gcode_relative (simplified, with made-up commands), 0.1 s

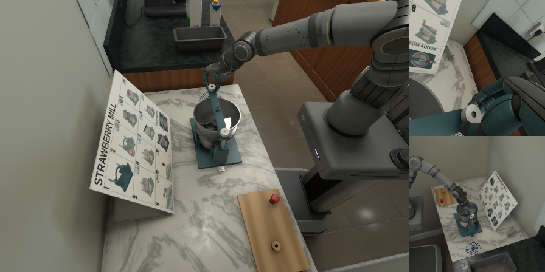R 526 -126 191, -1 3 -100, 74 -67 -2, 19, tips 13 22 104, 20 54 105, 5 53 104. Base. Camera 566 455 666, -2 -60 -80, -100 0 3

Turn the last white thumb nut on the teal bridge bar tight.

G91 G1 X0.0 Y0.0 Z0.0 A-0.1 B0.0 C-10.8 S4.8
